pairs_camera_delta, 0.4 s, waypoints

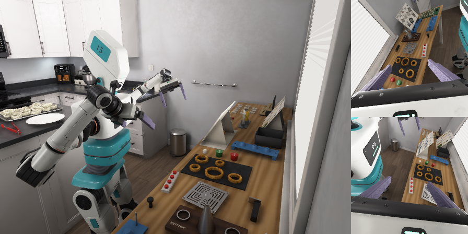R -159 34 898, 31 38 87, 93 4 -35, 128. L -4 -100 1369, 26 80 -54, -93 36 9, 128. Base. Camera 1566, 0 -95 -32

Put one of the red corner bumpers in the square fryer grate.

R: position x=-1 y=+0 z=+1 rotation rx=-0.1 ry=+0.0 rz=-0.1 | L: position x=-2 y=-1 z=+1 rotation rx=-0.1 ry=+0.0 rz=-0.2 | base forward=+34 left=-1 turn_left=-2.8
